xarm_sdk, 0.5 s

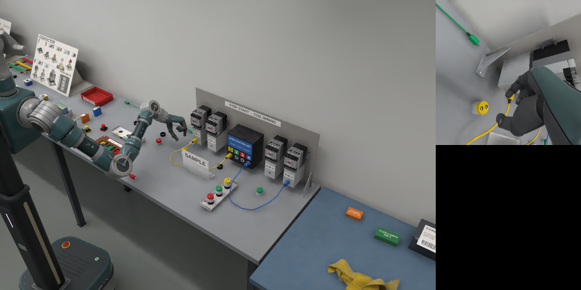R 542 -453 103, -10 -37 -92, 93 -37 5, 19, tips 15 24 124, 15 71 125, 7 44 74, -10 40 66, -22 39 60. Base. Camera -796 -1333 1255, 71 36 -61, 44 -90 -2
arm.set_servo_cartesian([542.0, -453.5, 102.8, 176.9, 22.3, 67.0])
arm.set_gripper_position(164)
arm.move_thumb(15.1, 23.6, 124.0)
arm.move_index(15.2, 70.8, 125.3)
arm.move_middle(6.6, 43.6, 73.5)
arm.move_ring(-9.6, 40.5, 65.6)
arm.move_little(-21.7, 39.1, 59.5)
base.move(0.0, 0.0, 0.0)

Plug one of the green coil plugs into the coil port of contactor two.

arm.set_servo_cartesian([621.2, -414.4, 74.9, 178.4, 35.0, 84.3])
arm.move_thumb(15.3, 23.4, 124.0)
arm.move_index(15.2, 70.7, 125.1)
arm.move_middle(6.6, 43.7, 73.3)
arm.move_ring(-9.6, 40.4, 65.7)
arm.move_little(-21.6, 39.2, 59.6)
base.move(0.0, 0.1, 0.0)
